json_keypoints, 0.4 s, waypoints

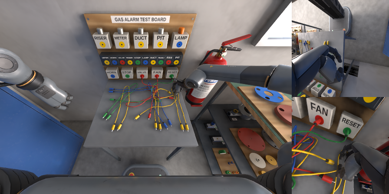R 604 -201 772, -5 26 -97, 98 -18 -10, 6, tips 17 30 107, 25 63 109, 6 44 75, -13 40 67. L 407 371 945, 62 31 -73, 44 63 64, 6, tips 17 -30 107, 25 -62 109, 6 -44 75, -13 -40 67. Base. Head 0 50. Camera 127 -1 1282, 65 0 -76, 0 -100 0
{"right": {"points": [610.6, -232.1, 887.5, 591.4, -198.9, 773.0, 617.3, -203.7, 770.3], "thumb": [17.4, 30.3, 107.4], "index": [25.4, 62.8, 108.8], "middle": [5.6, 43.8, 74.8], "ring": [-13.1, 40.1, 66.7]}, "left": {"points": [332.8, 334.2, 1031.6, 412.6, 379.2, 953.0, 401.0, 362.6, 936.1], "thumb": [17.3, -30.0, 107.3], "index": [25.3, -62.3, 108.9], "middle": [5.6, -43.6, 74.9], "ring": [-13.1, -40.1, 66.9]}, "base": [0.0, 0.0, 0.000], "head": [-0.001, 0.869]}

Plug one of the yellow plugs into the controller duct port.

{"right": {"points": [608.1, -221.1, 872.0, 592.3, -186.0, 757.5, 617.9, -193.6, 754.8], "thumb": [17.3, 30.4, 107.4], "index": [25.7, 63.0, 108.9], "middle": [5.6, 43.8, 74.9], "ring": [-13.4, 40.5, 66.8]}, "left": {"points": [333.0, 334.9, 1031.3, 412.8, 379.9, 952.7, 401.2, 363.3, 935.8], "thumb": [17.9, -29.4, 107.5], "index": [25.4, -62.2, 108.9], "middle": [5.6, -43.5, 74.3], "ring": [-13.2, -39.9, 66.3]}, "base": [0.1, 0.0, 0.000]}
